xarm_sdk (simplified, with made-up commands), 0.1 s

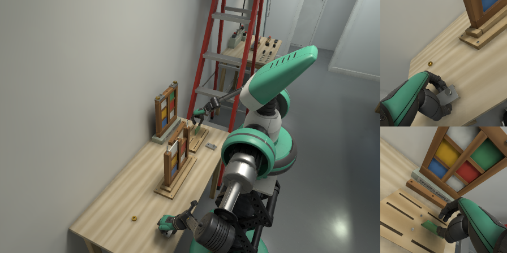R 450 -387 112, 1 0 -100, 100 2 1, 17, tips 15 31 124, 24 63 126, 6 63 126, -10 40 66, -21 39 59. L 271 342 15, 0 0 -100, -100 2 0, 32, tips 15 -22 124, 23 -68 125, 6 -69 124, -10 -43 56, -22 -41 51. Base. Camera -33 886 1158, 30 -72 -62, -90 -43 5
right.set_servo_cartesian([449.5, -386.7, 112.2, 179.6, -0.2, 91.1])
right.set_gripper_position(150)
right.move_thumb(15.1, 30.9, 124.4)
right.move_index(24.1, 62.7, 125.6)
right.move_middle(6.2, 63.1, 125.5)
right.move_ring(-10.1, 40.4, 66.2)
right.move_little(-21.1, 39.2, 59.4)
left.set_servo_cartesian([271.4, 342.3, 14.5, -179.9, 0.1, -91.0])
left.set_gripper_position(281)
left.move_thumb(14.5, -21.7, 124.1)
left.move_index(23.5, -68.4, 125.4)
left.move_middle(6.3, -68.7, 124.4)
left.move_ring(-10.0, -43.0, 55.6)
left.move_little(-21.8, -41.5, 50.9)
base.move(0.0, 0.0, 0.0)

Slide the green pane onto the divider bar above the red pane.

right.set_servo_cartesian([448.6, -384.7, 99.0, 179.6, -0.2, 91.1])
right.set_gripper_position(153)
right.move_thumb(15.2, 30.2, 124.5)
right.move_middle(6.2, 62.4, 125.6)
right.move_ring(-10.2, 40.5, 65.4)
right.move_little(-20.7, 39.3, 59.5)
left.set_servo_cartesian([271.2, 342.6, 13.3, -180.0, 0.1, -90.9])
left.set_gripper_position(149)
left.move_thumb(17.0, -41.7, 119.1)
left.move_index(22.1, -58.8, 122.5)
left.move_middle(5.6, -60.6, 121.9)
left.move_ring(-10.2, -43.3, 55.4)
left.move_little(-21.1, -40.7, 51.6)
base.move(0.1, 0.0, 0.0)
